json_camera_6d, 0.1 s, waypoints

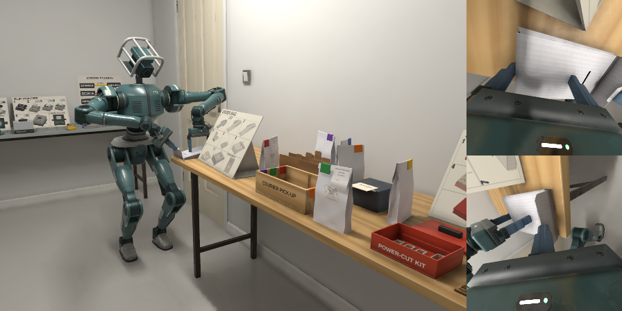R -317 -40 1861, 60 59 54, -58 79 -21, 0. L -191 -37 1943, 1 98 22, -84 12 -52, 103. Base. Camera 435, 0 -97 -22
{"right": {"position": [-0.317, -0.040, 1.861], "rotation": [0.546, 0.186, -0.817, -0.582, 0.785, -0.210], "gripper": 0.000}, "left": {"position": [-0.191, -0.037, 1.943], "rotation": [0.535, 0.180, -0.825, -0.845, 0.121, -0.521], "gripper": 0.103}, "base": [0.000, 0.000, 0.000]}

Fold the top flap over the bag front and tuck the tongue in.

{"right": {"position": [-0.312, -0.033, 1.866], "rotation": [0.546, 0.191, -0.815, -0.588, 0.780, -0.211], "gripper": 0.000}, "left": {"position": [-0.191, -0.036, 1.944], "rotation": [0.536, 0.182, -0.824, -0.844, 0.115, -0.524], "gripper": 0.103}, "base": [0.000, 0.000, 0.000]}
